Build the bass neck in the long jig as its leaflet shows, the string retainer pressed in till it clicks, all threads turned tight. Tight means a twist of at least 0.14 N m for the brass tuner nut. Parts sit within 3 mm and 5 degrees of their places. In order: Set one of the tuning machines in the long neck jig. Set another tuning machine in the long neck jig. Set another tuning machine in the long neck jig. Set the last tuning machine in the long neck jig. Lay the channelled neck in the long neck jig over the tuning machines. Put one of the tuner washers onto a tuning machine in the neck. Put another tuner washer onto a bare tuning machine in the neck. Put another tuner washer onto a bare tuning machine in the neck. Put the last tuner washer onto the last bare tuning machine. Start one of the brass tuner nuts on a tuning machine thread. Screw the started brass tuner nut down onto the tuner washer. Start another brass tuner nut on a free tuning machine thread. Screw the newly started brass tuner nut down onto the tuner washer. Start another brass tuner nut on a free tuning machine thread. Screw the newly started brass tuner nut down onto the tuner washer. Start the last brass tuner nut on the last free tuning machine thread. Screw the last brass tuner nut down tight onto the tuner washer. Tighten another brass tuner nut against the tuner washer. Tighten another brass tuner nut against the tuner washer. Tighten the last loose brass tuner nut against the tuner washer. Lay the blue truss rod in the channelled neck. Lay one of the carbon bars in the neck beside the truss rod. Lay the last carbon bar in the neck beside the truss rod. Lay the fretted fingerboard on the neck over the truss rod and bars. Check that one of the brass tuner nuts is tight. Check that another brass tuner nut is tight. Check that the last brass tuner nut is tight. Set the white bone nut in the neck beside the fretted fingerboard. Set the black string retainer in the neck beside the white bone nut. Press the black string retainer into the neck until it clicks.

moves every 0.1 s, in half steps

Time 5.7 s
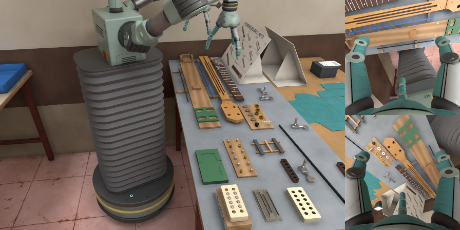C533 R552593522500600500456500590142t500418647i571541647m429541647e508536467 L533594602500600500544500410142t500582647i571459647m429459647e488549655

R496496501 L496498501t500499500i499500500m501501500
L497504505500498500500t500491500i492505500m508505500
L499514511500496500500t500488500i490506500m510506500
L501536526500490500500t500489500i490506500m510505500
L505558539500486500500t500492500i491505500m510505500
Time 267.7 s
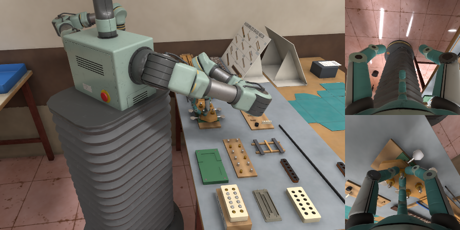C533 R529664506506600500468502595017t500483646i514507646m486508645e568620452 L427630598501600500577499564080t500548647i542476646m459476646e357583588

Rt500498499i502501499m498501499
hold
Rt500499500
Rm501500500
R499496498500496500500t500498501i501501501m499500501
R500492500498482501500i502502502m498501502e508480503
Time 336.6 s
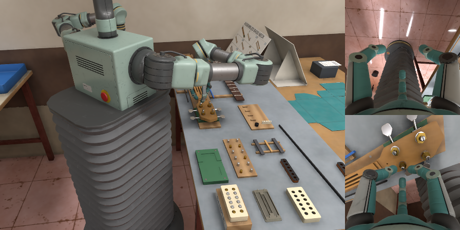C533 R528654523501600501422501437027t500478646i519511646m481511647e571597467 L427630598501600500577499564080t500548647i542476646m459476646e357583588

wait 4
R499500498
hold
hold
hold
Rt500499500i501500500m499501500
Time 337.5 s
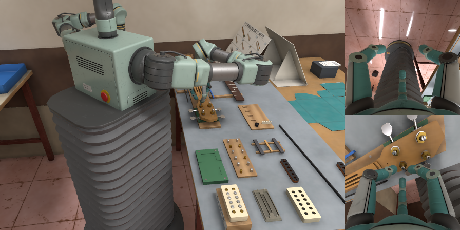C533 R528654523501600500422501437027t500478646i519511646m481511647e571597467 L427630598501600500577499564080t500548647i542476646m459476646e357583588

Rt500491503i508504503m492505503
Rt500472506i524514506m476514505
Rt500455503i540523503m460523502
Rt500456498i542524497m458524497
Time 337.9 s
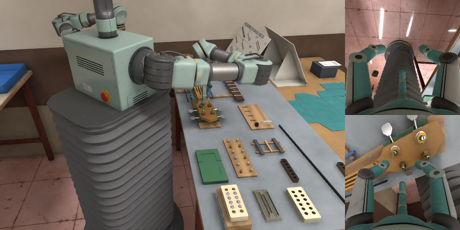C533 R528654523501600500422501437081t500450652i541524652m459524652e571597467 L427630598501600500577499564080t500548647i542476646m459476646e357583588

Rt500467494i530517494m470517495
hold
Rm495503498
Ri502501499
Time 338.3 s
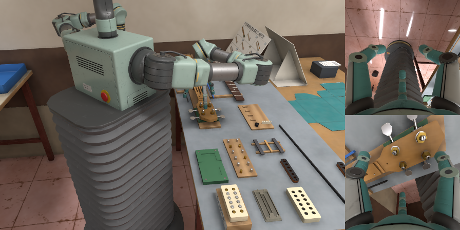C533 R528654523501600500422501437142t500418647i570540647m430540647e571597467 L427630598501600500577499564080t500548647i542476646m459476646e357583588

R502496499t500506500i497498500m503498499
R507490505500504500500t500514500i490494500m510494499
R513480518501510502500i490494500m510495500
R528470544501522502500t500509500i491495500m510495500
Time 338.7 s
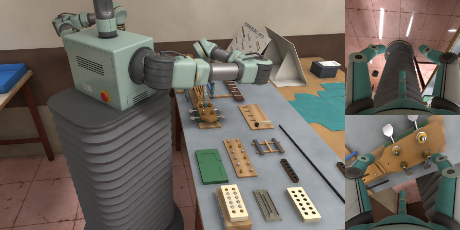C533 R529653524501600500421501439126t500429647i562535647m438535647e571597468 L427630598501600500577499564080t500548647i542476646m459476646e357583588

R547466571500534503500t500506500i491495500m510494500
R565466600500546503500t500505500i491495500m509494500
R576470620501556504500t500505500i491495500m509494500
R584476631501560504500t500506500i491495500m510494500
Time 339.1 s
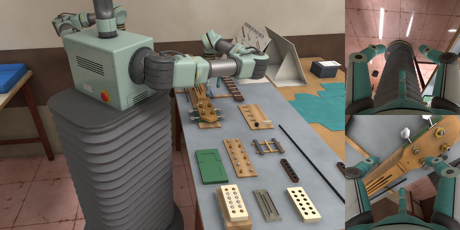C533 R538648539499600500409499459104t500437647i551530647m449529647e568593475 L427630598501600500577499564080t500548647i542476646m459476646e357583588

R585484630501562504500t500507500i491495500m510495500
R579492620500558503500t500508500i490495500m510494499
R569500605500552503500t500509500i490494497m510494494
R550508578500538500500t500509499i490494492m510494490
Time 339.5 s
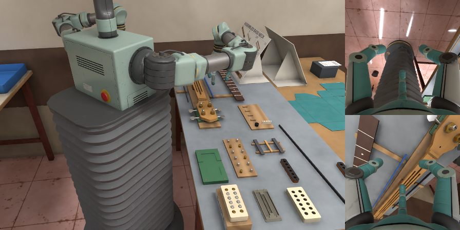C533 R552647561496600500400496493079t500447647i540523646m462521645e560591490 L427630598501600500577499564080t500548647i542476646m459476646e357583588

R534514550502524499500t500508500i490494489m511494488
R517512522t500511494i490494489m510494491
R507506505502504499500t500512491i490494493m510495496
Rt500511489i491495497m509495499
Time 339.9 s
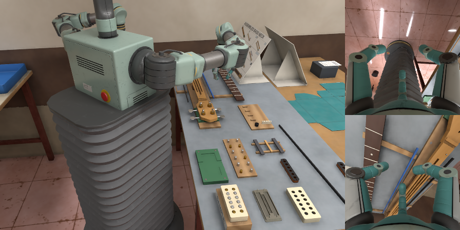C533 R556649568496600501400496504049t500461641i526515634m476514633e556591496 L427630598501600500577499564080t500548647i542476646m459476646e357583588

Rt500512491i491495499m510494499
Rt500509495m505497500
R500498497t500507498i495497500m505497500
Rt500505500i496497500 B504503502
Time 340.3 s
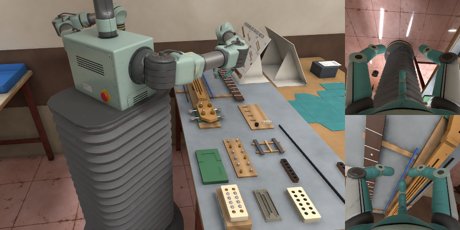C533 R556649567496600501400496504028t500473633i518510633m484509633e556591496 L427630598501600500577499564080t500548647i542476646m459476646e357583588

Rt500504500i497498500 B513510506
Rt500505500 B524519512
Rt500506500 B535527517
Rt500506500 B543534522
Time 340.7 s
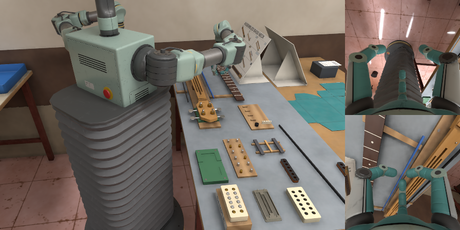C533 R554649580496600501400496501020t500479633i515508633m486508633e555592510 L424629607501600500575499566080t500548647i542476646m459476646e355583596

Rt500502499i497498498m502499498 B548538524
Rt500501500i499500500m499500500 B548539525
Rt500501500 B546537523
Ri501501501m499501501 B540532521
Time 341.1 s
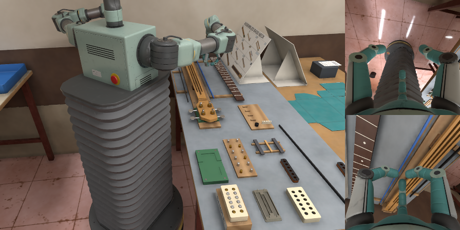C533 R547650610496600500400496495016t500482633i513508632m486508632e552591542 L415631629501600499571500571080t500548647i542476646m459476646e346583614

B532525516
B521516511
hold
hold
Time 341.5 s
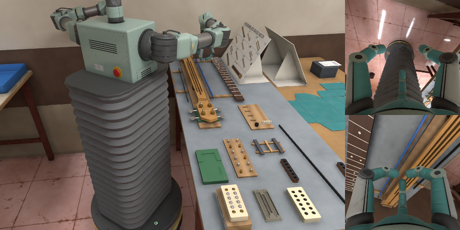C533 R541649629496600500400496491017t500483633i514508633m486508633e551591557 L409631643501600499568500573080t500548647i542476646m459476646e341583623

hold
hold
hold
hold
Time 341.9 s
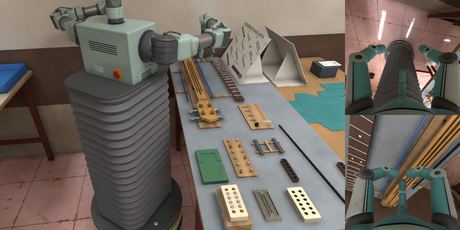C533 R542648627496600501400496491017t500483633i514508633m486508633e550591557 L409630641501600500568499573080t500548647i542476646m459476646e342583623

hold
hold
hold
hold
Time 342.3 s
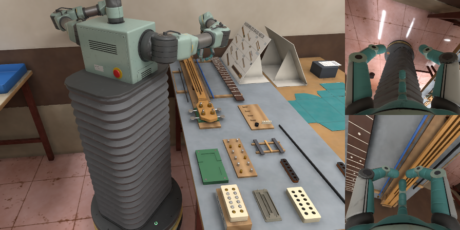C533 R541649628496600500400496491017t500483633i514508633m486508633e550591557 L409630642501600500568500573080t500548647i542476646m459476646e342583623

hold
hold
hold
R500512497
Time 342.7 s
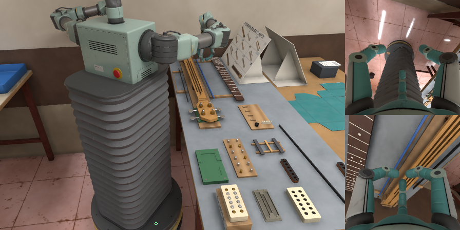C533 R541649628496600500400496491017t500483633i514508633m486508633e550591557 L409630642501600500568499573080t500548647i542476646m459476646e342583623

R500530494
R499560496
R499582496498500501500
R497580497
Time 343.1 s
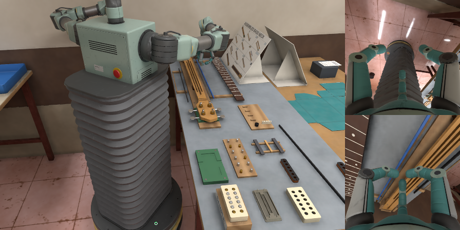C533 R541657628496600500400496491017t500483633i514508633m486508633e549597557 L409630642501600500568499573080t500548647i542476646m459476646e342583623

R499562496
R499532498
hold
hold
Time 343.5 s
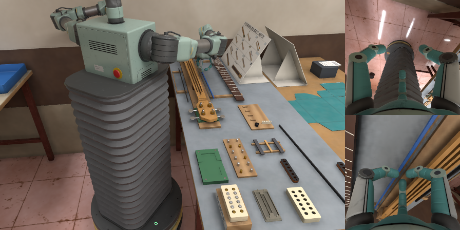C533 R541666628496600499401496491017t500483633i514508633m486508633e547601558 L409630642501600500568499573080t500548647i542476646m459476646e342583623

hold
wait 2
R499512496501502502500
R499528496
R498540494
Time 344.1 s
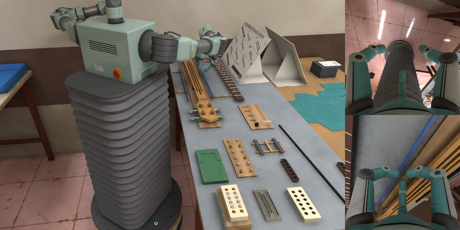C533 R541667628495600500400495491017t500483633i514508633m486508633e547603558 L409630642501600500568499573080t500548647i542476646m459476646e342583623

R499538496
R499524496
hold
hold
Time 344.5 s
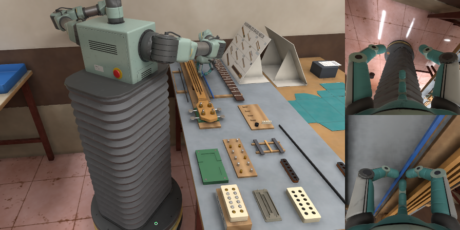C533 R541673628495600500400495492017t500483633i514508633m486508633e546606558 L409630642501600500568499573080t500548647i542476646m459476646e342583623

Rt500504500i496498500m504498500
Rt500505500i496497500m505497500
Rt500505500i495497500
Rt500498500i495497500m505497500
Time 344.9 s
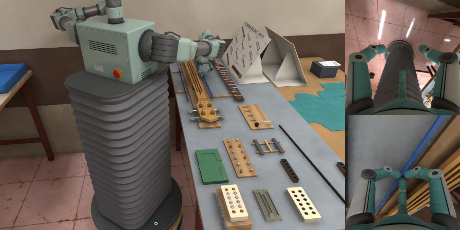C533 R541673628495600500400495492009t500487633i511506633m490506633e546606558 L409630642501600500568499573080t500548647i542476646m459476646e342583623

Ri495497499m505497499
Ri495497499m505497499
Rt500503499i498498498m502498498
Rt500508496i493496494m507496494
